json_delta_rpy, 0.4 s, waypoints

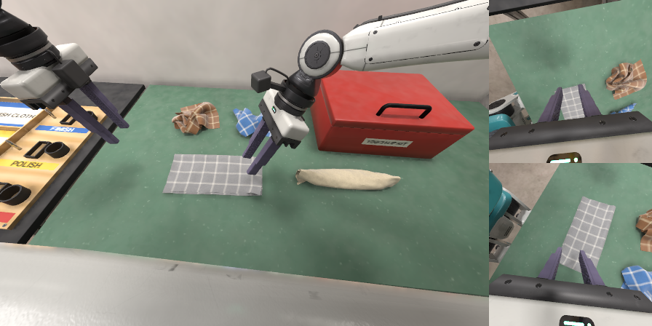R 400 18 914, -18 40 -90, 95 30 -6, 44. L 418 351 972, 5 -14 -99, 100 -2 5, 40. Base. Head 6 54. Camera 142 7 1268, 58 6 -81, 10 -99 0

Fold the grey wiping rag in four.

{"right": {"position": {"x": 11.3, "y": 48.8, "z": -9.2}, "rotation": {"roll": -9.7, "pitch": -6.6, "yaw": 26.6}}, "left": {"position": {"x": 0.0, "y": 0.3, "z": -0.2}, "rotation": {"roll": -0.1, "pitch": 0.0, "yaw": 0.0}}}
